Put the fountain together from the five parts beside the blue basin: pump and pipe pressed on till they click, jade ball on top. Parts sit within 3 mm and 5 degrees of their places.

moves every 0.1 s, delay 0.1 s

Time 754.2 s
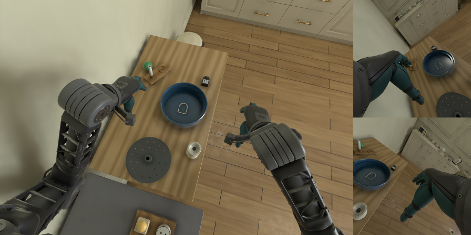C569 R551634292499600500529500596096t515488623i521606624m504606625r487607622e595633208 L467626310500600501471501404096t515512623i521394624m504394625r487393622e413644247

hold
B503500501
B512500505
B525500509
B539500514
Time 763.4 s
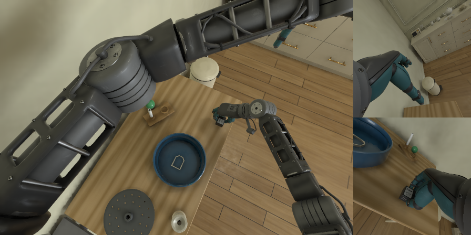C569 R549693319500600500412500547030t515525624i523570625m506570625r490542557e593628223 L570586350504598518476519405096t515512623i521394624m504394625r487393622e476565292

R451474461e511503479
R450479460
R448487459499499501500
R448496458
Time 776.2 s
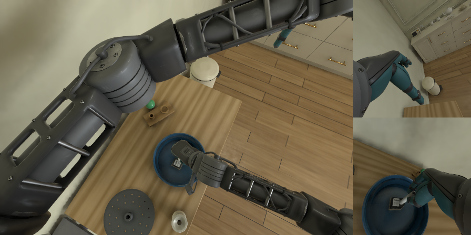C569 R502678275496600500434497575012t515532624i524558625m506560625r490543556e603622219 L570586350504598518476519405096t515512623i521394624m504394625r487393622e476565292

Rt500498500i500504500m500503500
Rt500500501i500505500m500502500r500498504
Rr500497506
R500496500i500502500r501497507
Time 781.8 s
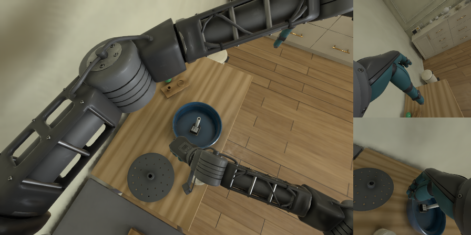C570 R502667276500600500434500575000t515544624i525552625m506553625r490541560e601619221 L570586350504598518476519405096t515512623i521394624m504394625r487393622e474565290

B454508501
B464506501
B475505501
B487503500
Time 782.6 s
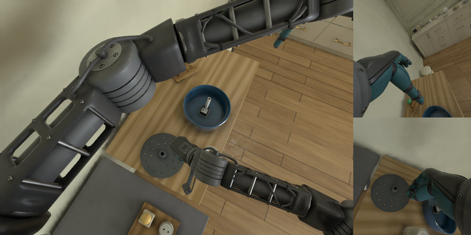C569 R502667276500600500434500575000t515544624i525551625m506553625r490541560e603619224 L570586350504598519476519405096t515512623i521394624m504394625r487393622e476565292

hold
hold
hold
hold
R495508502500503500500t500503499i499498500m500499500
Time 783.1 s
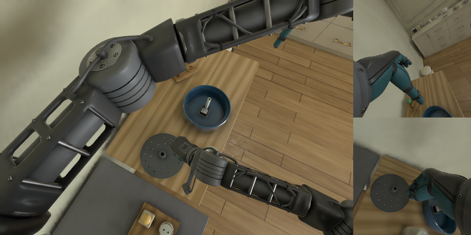C569 R502667276500600500434500575000t515544624i525551625m506553625r490541560e603619224 L570586350504598518476519405096t515512623i521394624m504394625r487393622e476565292

R489516504500507500500t500493501i500506501m501507501r500500502
R481525505500512500500t500478501i501517501m501519501r500499504
R478531506500515500500t500474500i500524499m500523500r500499505
R474537507500516500500t500478499i500520499m500518499
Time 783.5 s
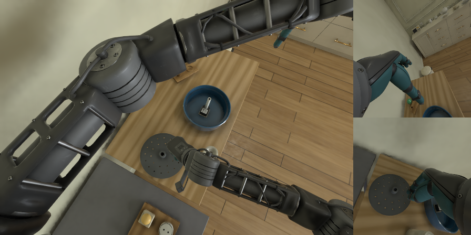C569 R496675278500600500444500583018t515531625i525561628m507566626r490541563e594627223 L570586350504598518476519405096t515512623i521394624m504394625r487393622e476565292

R473539509501517500500i499513498
R475535508501516500500m500504500e461522497
R479529506501514500500e467516498
R485522505500510500500
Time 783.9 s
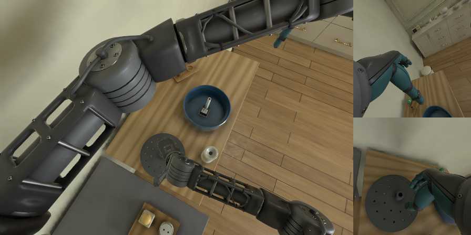C569 R486690281500600500464500593049t515515624i524579625m507579625r490540566e578636222 L570586350504598518476519405096t515512623i521394624m504394625r487393622e476565292

R490515503500507500500
R495507502
hold
hold
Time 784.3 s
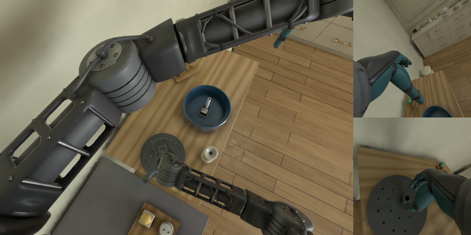C569 R482695282500600500472500596050t515514624i524579625m507579625r490540566e573638222 L570586350504598518476519405096t515512623i521394624m504394625r487393622e476565292

hold
hold
R502510500t500504500i500496500m500496500
R503519500501501500500t500506500i500498500m500498500
R502522500i500496500m500496500
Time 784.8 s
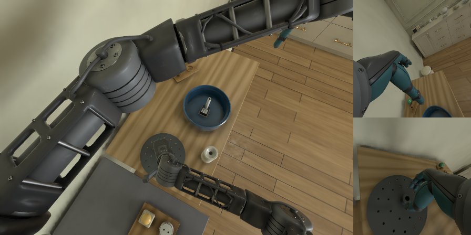C569 R482698283500600500472500596046t515516624i524577625m507577625r490540566e573639221 L570586350504598519476519405096t515512623i521394624m504394625r487393622e476565292

R500518500t500511500i500488500m500488500
R500511500t500511500m500488500
Rt500510500i500489500m500489500
Rt501502499i499501500m500500499
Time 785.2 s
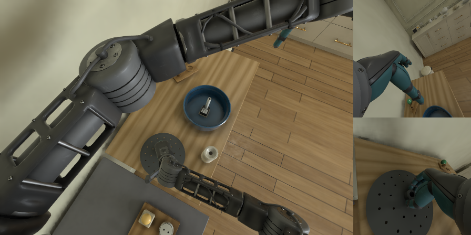C569 R482704283500600501473499596027t515525625i524567626m507567626r490540566e572640220 L570586350504598518476519405096t515512623i521394624m504394625r487393622e476565292

Rt501509496i499498498m499498497r500500497
Rt502516494i498495497m499495496
Rt501515496r500500497
Rt501515497i499491498m500492498r500500497
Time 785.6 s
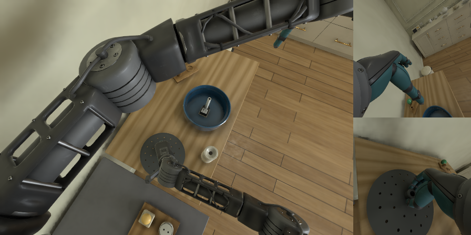C569 R483704282500600500473500596025t515528623i523568625m506567624r490540563e572640220 L570586350504598518476519405096t515512623i521394624m504394625r487393622e476565292

hold
Rt501515496r500500497
Rr500501497
R500495501
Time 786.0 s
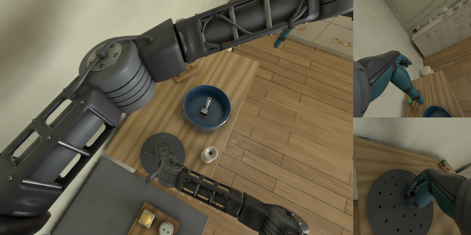C569 R483704282500600501473499596025t515527624i524568625m506567625r490540560e572640220 L570586350504598518476519405096t515512623i521394624m504394625r487393622e476565292

R500487501
R505477506r500501498e509494508
R511469513e514490512
R520463523
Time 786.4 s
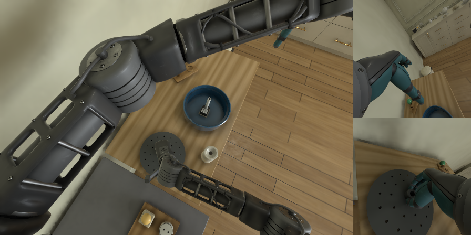C569 R484698284500600501473499596025t515527624i524568625m506567625r490542557e575637222 L570586350504598518476519405096t515512623i521394624m504394625r487393622e476565292

R527459530
R532459535
R535462538
R537465540e522476517
